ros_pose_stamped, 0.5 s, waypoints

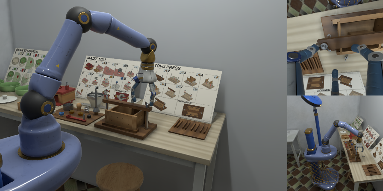R 523 -154 1006, 0 0 -100, 51 86 0, 89, tips 0 -53 147, 46 26 147, -45 26 147. Base. Camera -423 -722 1363, 81 50 -29, 53 -84 4
pose: {position: {x: 0.5226, y: -0.1538, z: 1.0057}, orientation: {x: 0.264, y: 0.965, z: 0.001, w: 0.001}}
gripper: {position: 0.0893}
thumb: {thumb_x: 0.0000, thumb_y: -0.0528, thumb_z: 0.1471}
index: {index_x: 0.0456, index_y: 0.0264, index_z: 0.1469}
middle: {middle_x: -0.0454, middle_y: 0.0264, middle_z: 0.1470}
base: {forward: 0.0000, left: 0.0000, turn_left: 0.000}

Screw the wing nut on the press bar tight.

pose: {position: {x: 0.5106, y: -0.1664, z: 1.0030}, orientation: {x: 0.126, y: 0.992, z: 0.002, w: 0.001}}
gripper: {position: 0.0453}
thumb: {thumb_x: 0.0000, thumb_y: -0.0295, thumb_z: 0.1472}
index: {index_x: 0.0254, index_y: 0.0150, index_z: 0.1470}
middle: {middle_x: -0.0252, middle_y: 0.0150, middle_z: 0.1470}
base: {forward: 0.0000, left: 0.0001, turn_left: 0.000}
